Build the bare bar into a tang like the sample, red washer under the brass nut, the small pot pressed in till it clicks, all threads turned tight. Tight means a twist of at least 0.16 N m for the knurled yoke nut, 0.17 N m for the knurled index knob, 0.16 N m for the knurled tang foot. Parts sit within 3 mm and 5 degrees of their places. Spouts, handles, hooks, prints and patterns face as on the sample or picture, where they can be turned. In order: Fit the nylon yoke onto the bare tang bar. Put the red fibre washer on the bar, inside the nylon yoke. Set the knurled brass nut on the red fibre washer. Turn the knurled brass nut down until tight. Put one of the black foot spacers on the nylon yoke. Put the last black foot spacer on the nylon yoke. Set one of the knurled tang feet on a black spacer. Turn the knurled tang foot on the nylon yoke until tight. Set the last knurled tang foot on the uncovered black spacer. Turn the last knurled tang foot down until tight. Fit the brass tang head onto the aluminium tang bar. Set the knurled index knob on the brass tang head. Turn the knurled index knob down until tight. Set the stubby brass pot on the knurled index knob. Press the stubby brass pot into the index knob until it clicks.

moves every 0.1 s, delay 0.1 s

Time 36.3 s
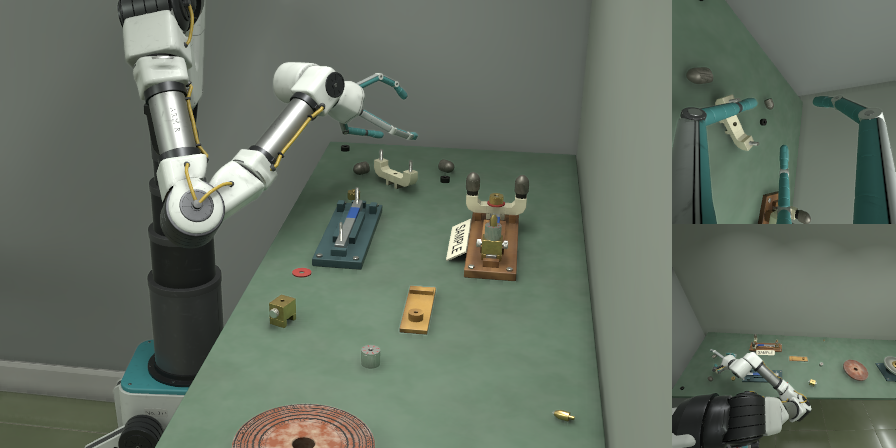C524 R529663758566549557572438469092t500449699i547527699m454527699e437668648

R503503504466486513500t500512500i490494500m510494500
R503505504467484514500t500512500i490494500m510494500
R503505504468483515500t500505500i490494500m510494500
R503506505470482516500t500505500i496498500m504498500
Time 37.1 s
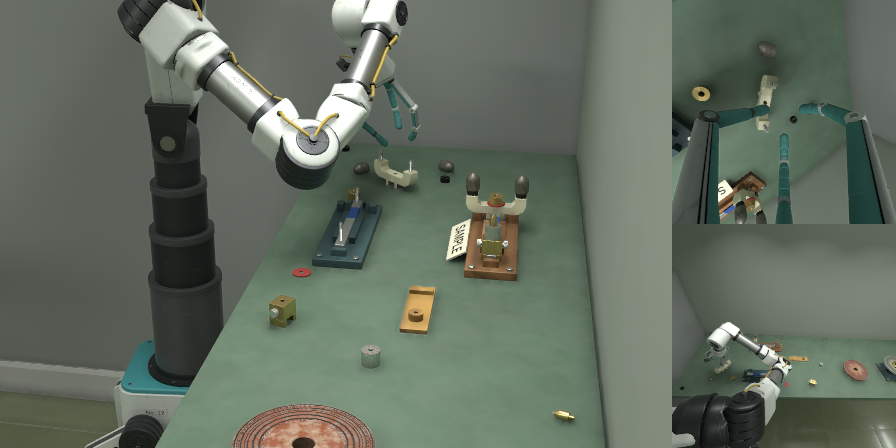C524 R529670759528593524586464537050t500469699i528516700m473516699e485647665

R504509504478480519500t500498501m498501501e541444525
R504511504482483517500t500496501e531453522
R502513503487487513500i501501500e522464518
R501512502492492508500e512478508
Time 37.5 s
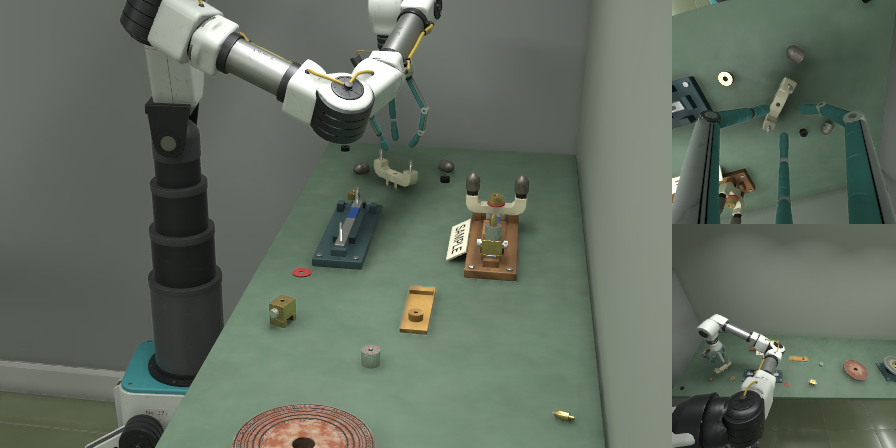C524 R529674759505600505579493560050t500469700i527515699m473515700e500628673

R500510501e506486502
R500506501e502493498
hold
hold
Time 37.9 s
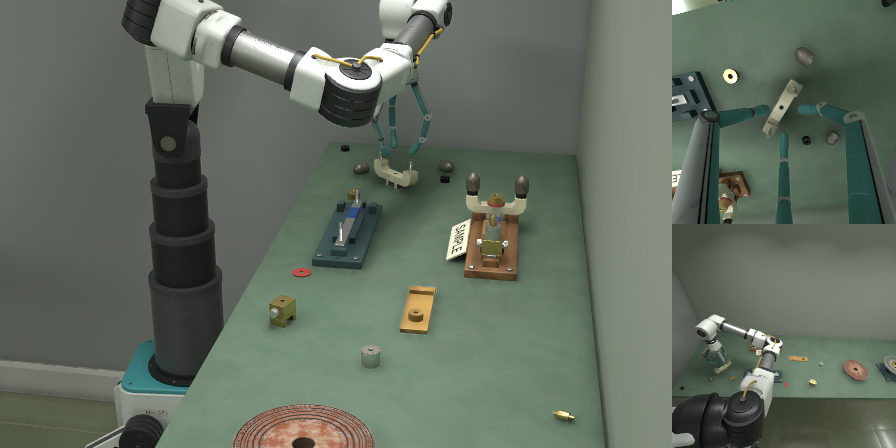C524 R529677758500600500576500564050t500468700i527516699m473516700e503622676

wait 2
R498503501e499498497
R498508501e500495496
R499514501500499501500e500494495
R499519500
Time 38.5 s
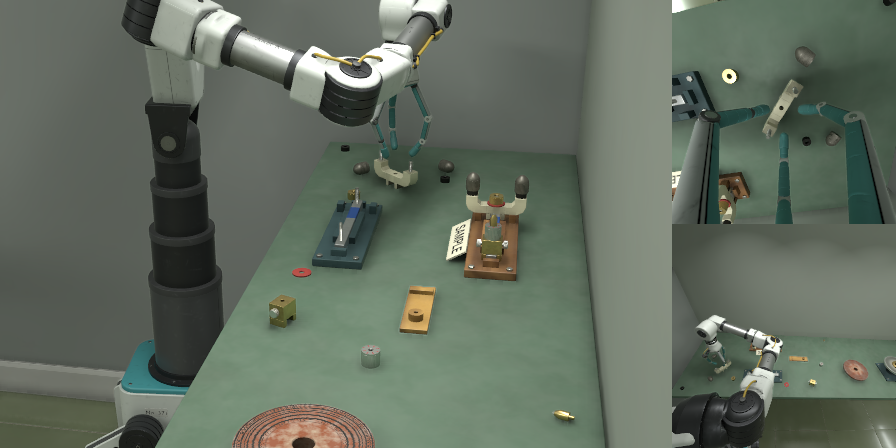C524 R529679759500600500576500564050t500468700i527516699m473516700e503621675

R500521500
R499522500
R499521501
R499521501
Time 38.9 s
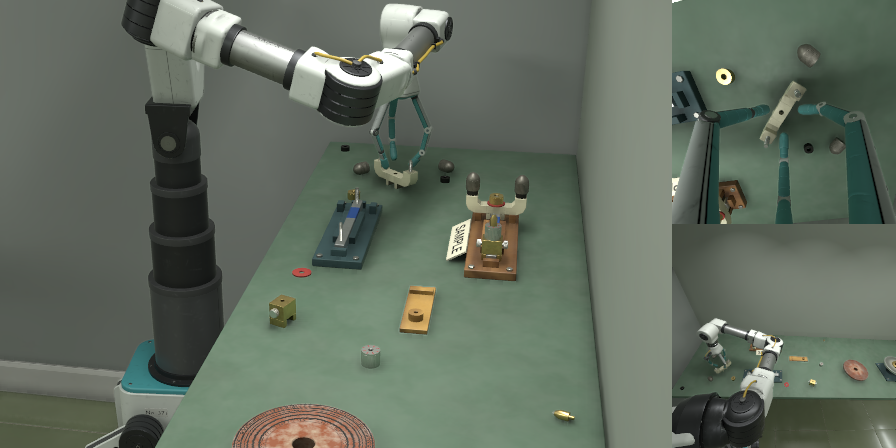C524 R529686758499600500576501565050t500468700i527516699m473516700e503622674

R499517501
R499513501
R499508501
hold
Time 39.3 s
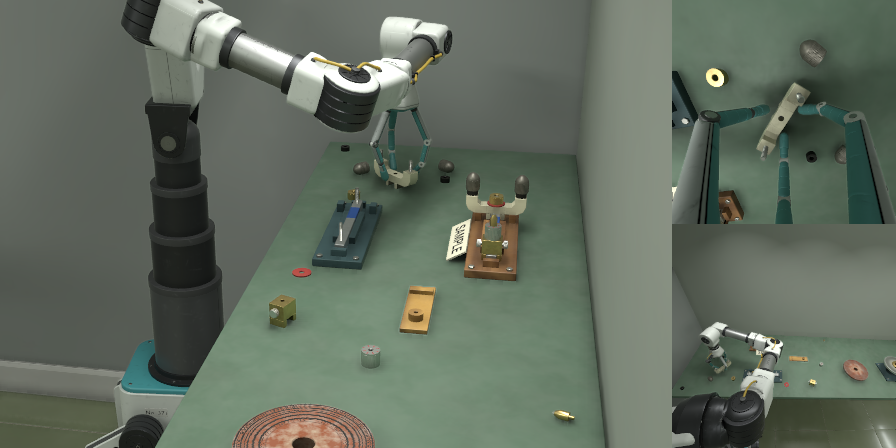C524 R529692758499600500576501565050t500468700i527516699m473516700e502625674

hold
Rt500503500i498499500m503498500
Rt500509500i493496500m508495500
Rt500512500i490494500m509494500
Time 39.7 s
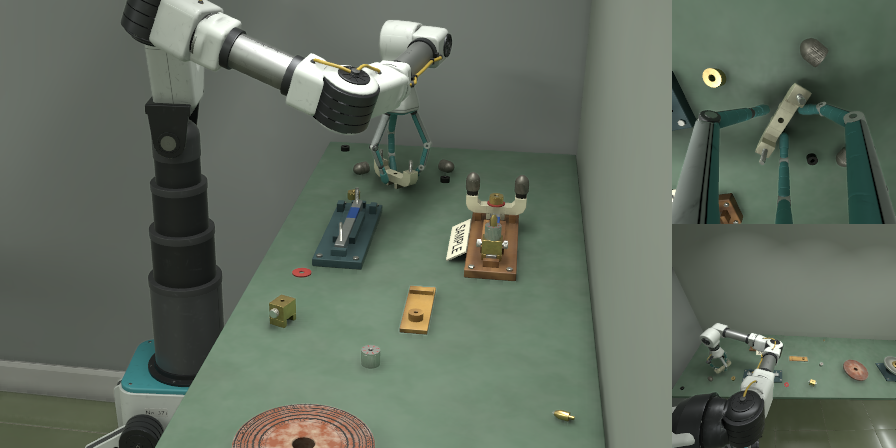C524 R529692758499600500576501565049t500469700i527516699m474515700e502625674

Rt500505499i494497499m506497499
Rt500510497i487493497m513492496
Rt500516494i481489493m520488492
Rt500517495i483489494m519488493
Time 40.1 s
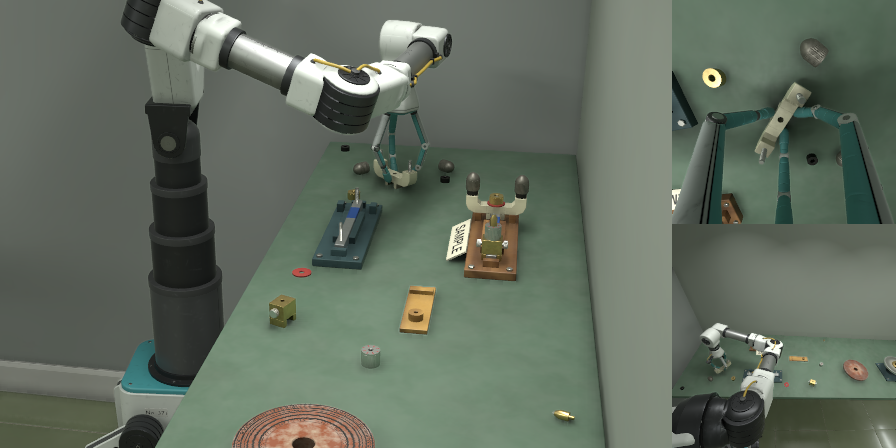C524 R529692758499600500576501565029t500478699i518511699m483511699e502625674

Rt500518495i488489495m516487494
Ri490488495m513486494
Rt500517495m512486494
Rt500516495i490488495m511485494
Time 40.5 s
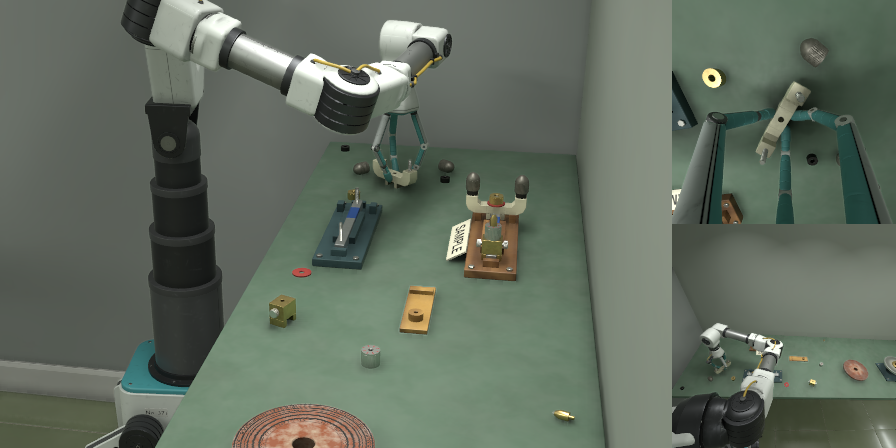C524 R529692758499600500576501565022t500479699i513510698m488510698e502625674

hold
Ri491487496m510485495
R499496501
R499491500500501500500t500517495m510484495
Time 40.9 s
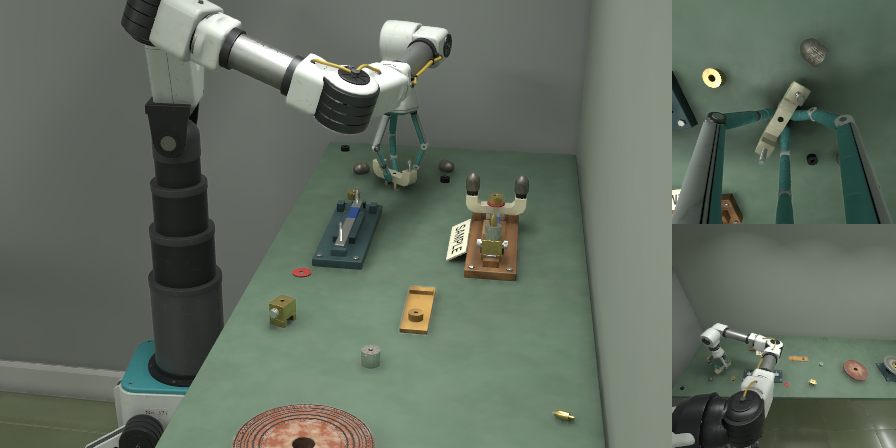C524 R529692758499600500576501565022t500479699i513509698m487509698e502625674

R497485496500507499500
R494479490500517499500i493487496m509485495
R489476481500531499500t500517495i494488496m508485495
R485477472501545500500t500516496i488492495m514491494
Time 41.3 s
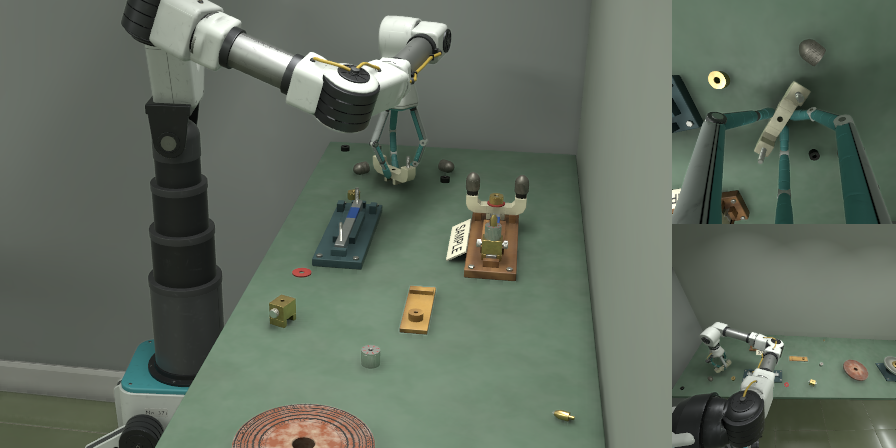C524 R528689757500600500580500560022t500478699i512508698m487508698e502624673

R481480465501555500500
R479482461501560500500i489492495e480496460
R478482460500563501500t500514496i490491496m511490495e480492460
R479482460500563501500t500512496i492492496m509490495e478492459
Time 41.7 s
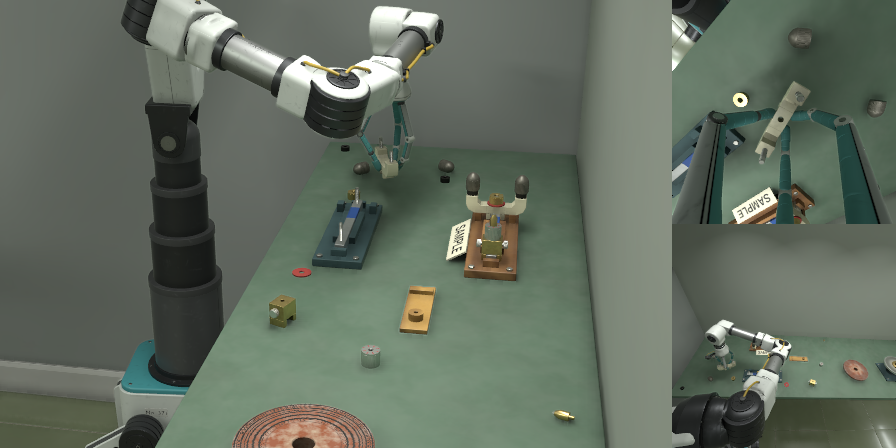C524 R524683747501600501599499511022t500479699i512510698m488510698e497623662

R479483460500564501500t500511497i493492497m508490496
R478483460501564501500m507491497e473492460
R478483459501564501500t500512496m508490496e471485458
R478482460501564501500i492492496m509490496e469483458
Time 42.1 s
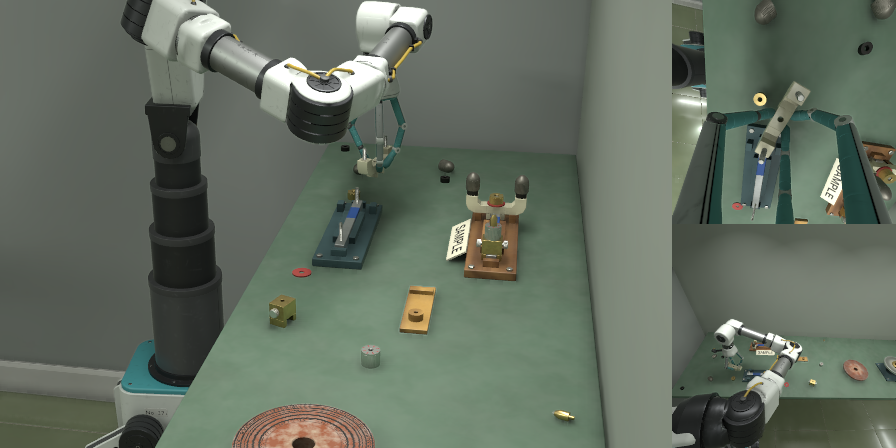C524 R517677734501600501583500444022t500479699i512510698m488510698e490621650

R479483460501563501500
R479486461501563501500t500514496i490491495m511489495
R481492464500557501500t500516496i488489495m514488494
R483499470500548501500t500517495i487489494m515487493
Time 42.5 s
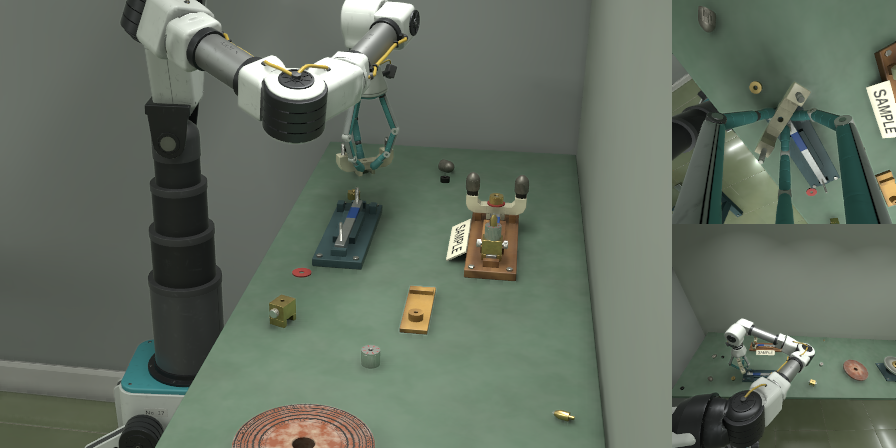C524 R511672720502600502528502404022t500479699i512509697m487509698e480616637

R488505479500534501500i487490494m515489493
R493508489500520500500i488490495m514489494
R497507496t500516495m513490494
hold
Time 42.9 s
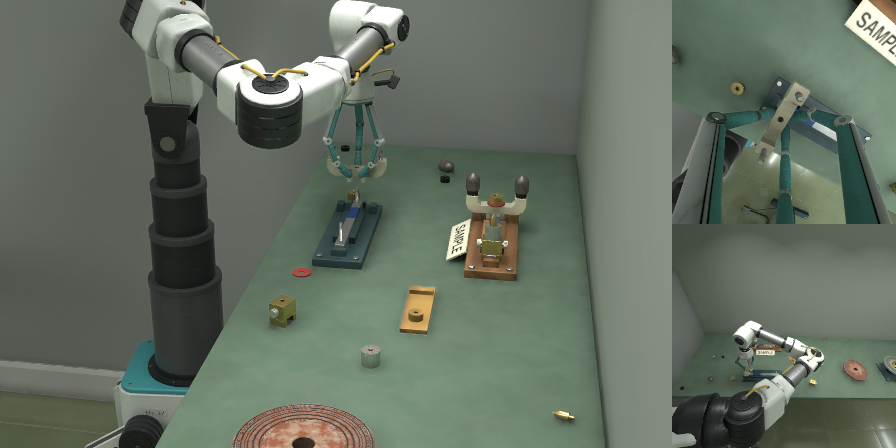C524 R507673712502600502484502401021t500479699i511509697m489510698e472616630

hold
hold
hold
Rm512488495
hold
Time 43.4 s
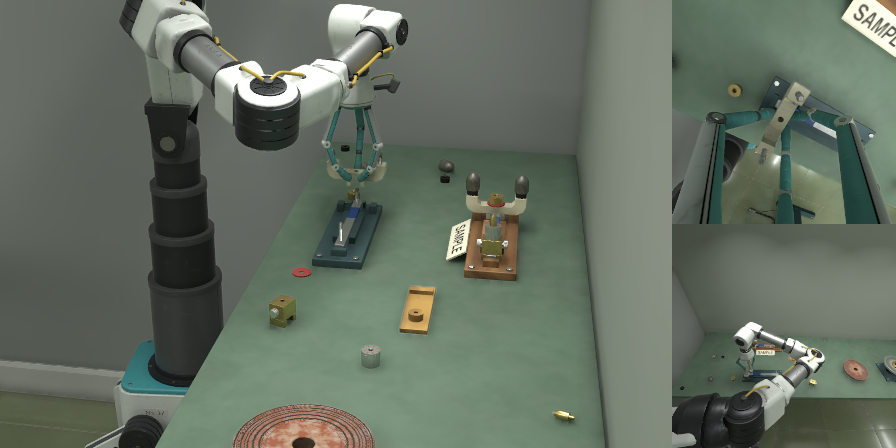C524 R507675712502600502481502402021t500479699i511509697m489510698e472617630

hold
R499499500
R500501499
R500503499501499499500
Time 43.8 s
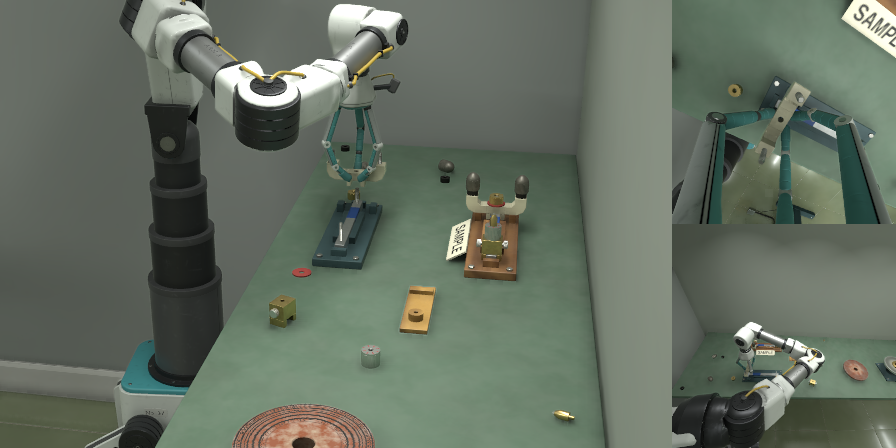C524 R507675712502600502481502402021t500479699i511510697m489510698e472617630

R500505500
R499505500
R499505501
R499506501
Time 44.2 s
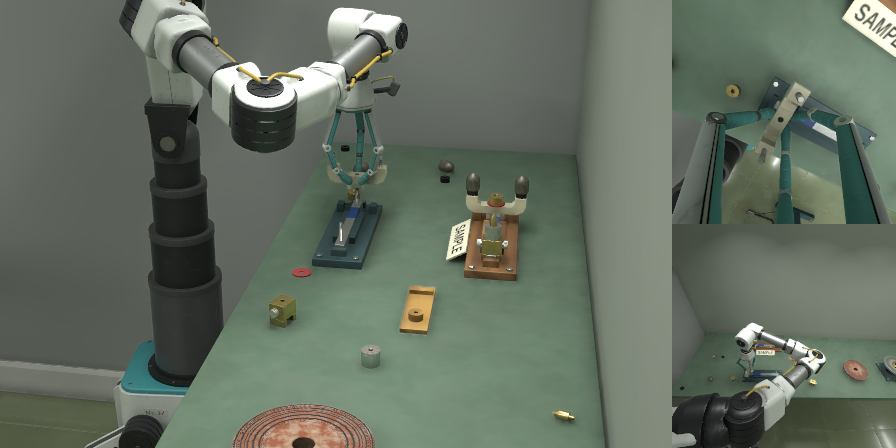C524 R507676711503600503482503402021t500479699i511510697m489510698e470617629

R499506501
R499506501t500515496i489490495m511488495
R499506501
R499506501
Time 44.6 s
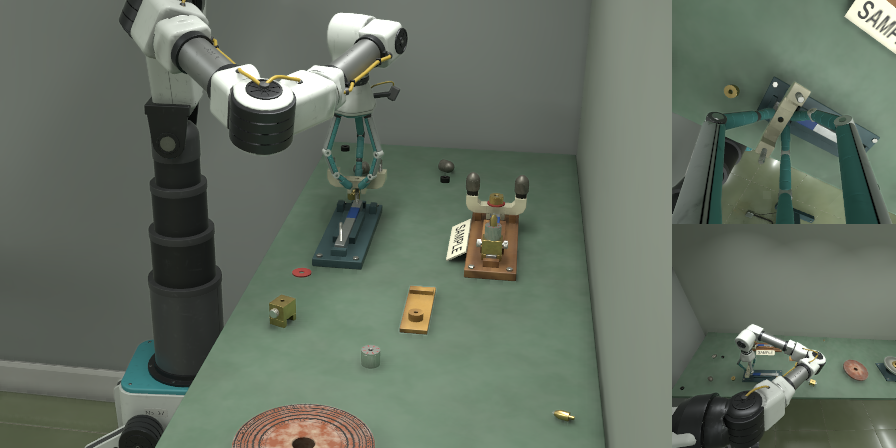C524 R507679711503600503482503402021t500479699i511510697m488510698e470618629

R499506501
R499506501
R499506502i490490496m510488495
R499506502
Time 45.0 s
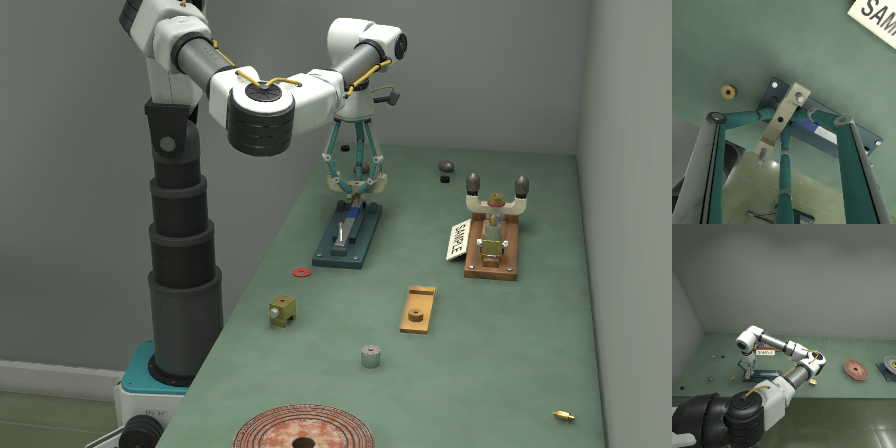C524 R507681711503600503482503402021t500479699i511509697m488509698e469619629

R499506502i490491496m512491495
R499506501t500515496
R499506501
R499506501
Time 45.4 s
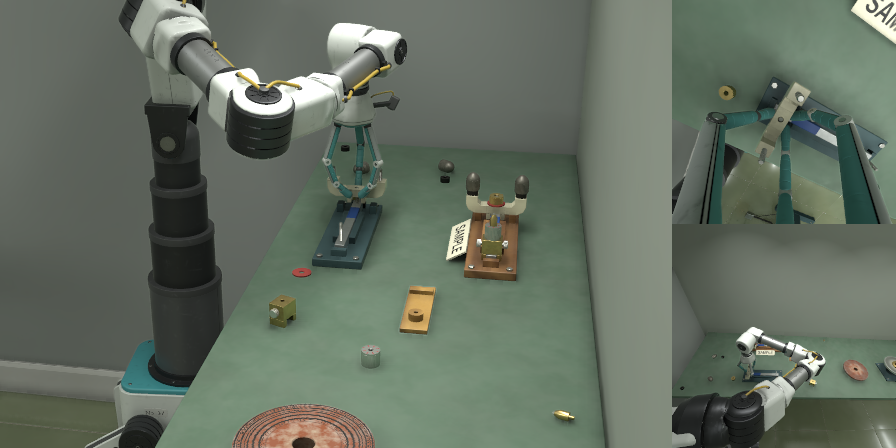C524 R507683711503600503482503402021t500479699i511510698m489510698e469620629

R499506501t500513497i491492496m510490496
R499506501m509490496
R499505501i492492496
R499504501t500512497i493493497m508491497
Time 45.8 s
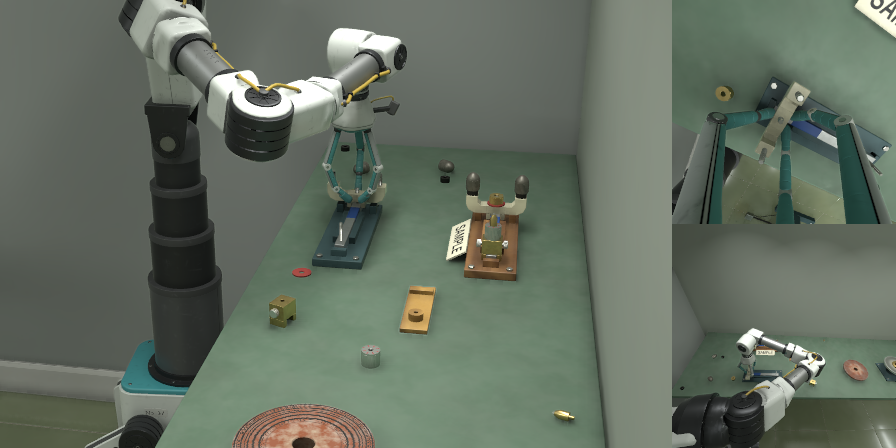C524 R507686711503600503482503402021t500479699i512510698m489510698e468621629

Rt500511497i494494497m506492497
Rt500510497i495494498m506493497
Rt500509497i496495498m505493497
hold
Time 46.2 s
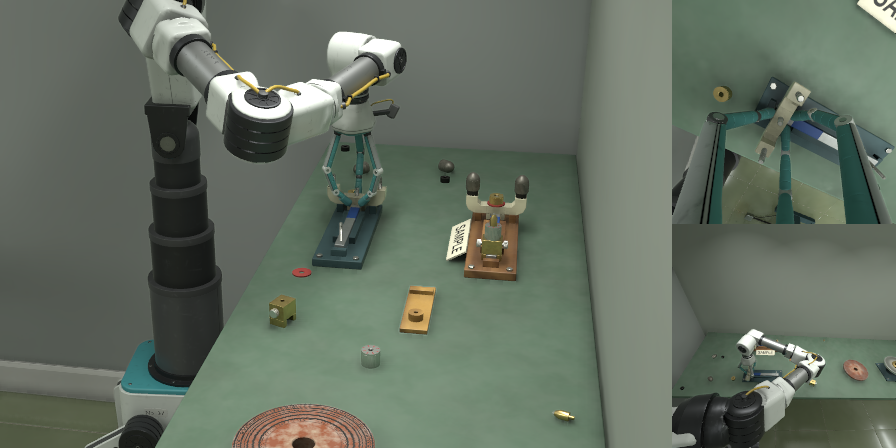C524 R507687711503600503482503402022t500479699i512510698m488510698e468621629

Rt500510497i494494497m506492497
Rt500509498i494495498m506494498
R499499501t500503499i498498499m502498499
Rt500499500i501500500m499500500
Rt500499500i502501500m499501500
Rt500498500i502501500m498501500
Rt500498500i502501500m498501500
Rt500494500i507503500m493503500
Rt500496500i508503501m491503501
Ri507502501
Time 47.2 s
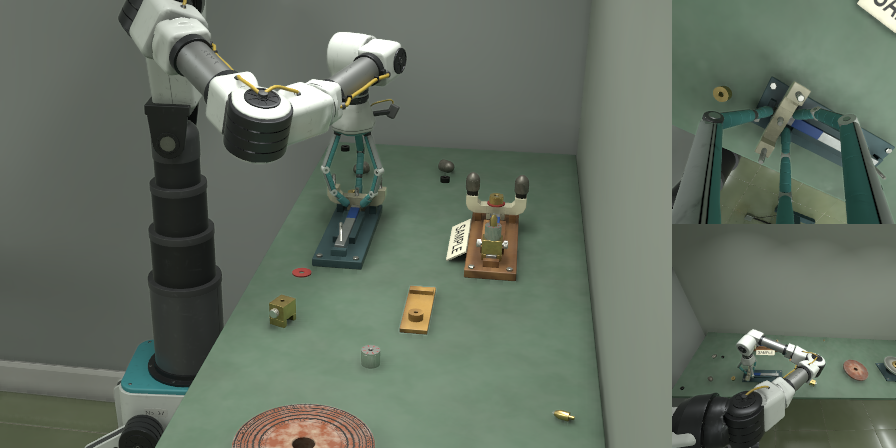C524 R507687711503600503482503402035t500472699i518513698m482513698e468621629

Ri504501501m495500501
Ri503500501
hold
hold
R499490501
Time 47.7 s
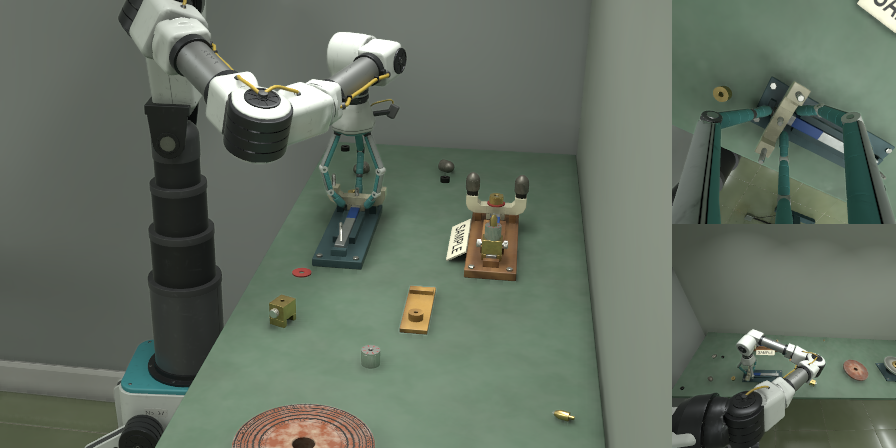C524 R507687711503600503482503402043t500472699i524514700m476514699e468621629

R499479501
R500462501
R499452501
R499452502
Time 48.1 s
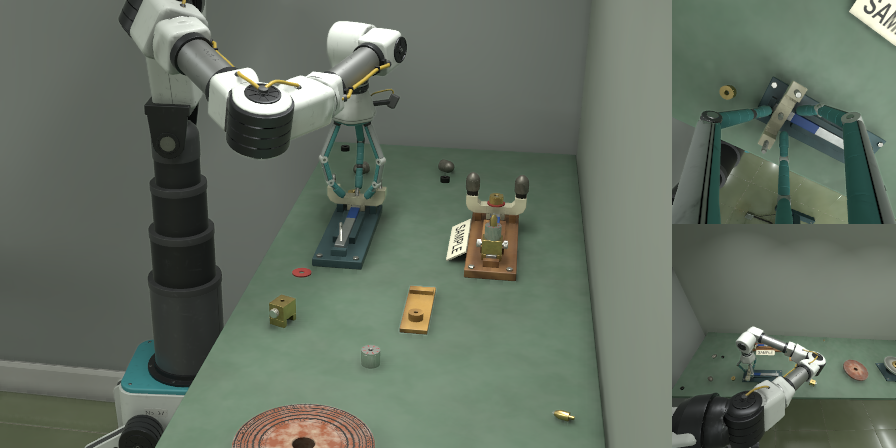C524 R507680711503600503482504402043t500472699i524514700m476514699e469619629

R499459502
R499474501
R499486501
hold
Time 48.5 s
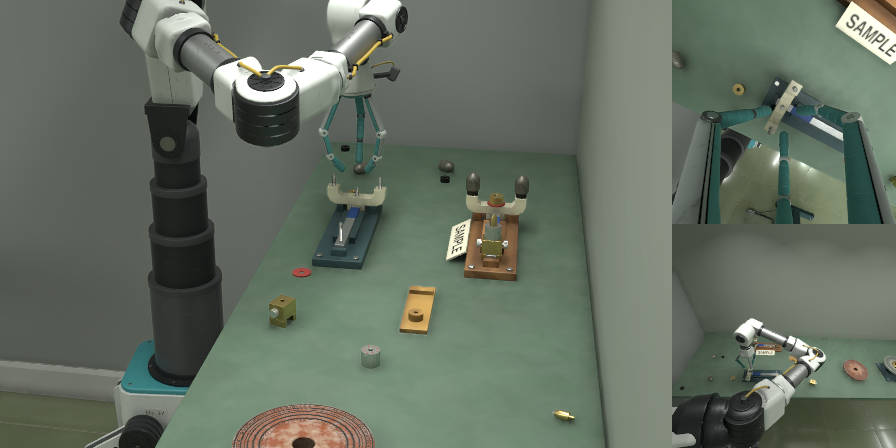C524 R507668711503600503482503402043t500472699i524514700m476514699e472615629

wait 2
Rm499501500
Rt500490503i509505503m491505503
Rt500468505i528516505m472516505
Rt500450503i546526502m454526502
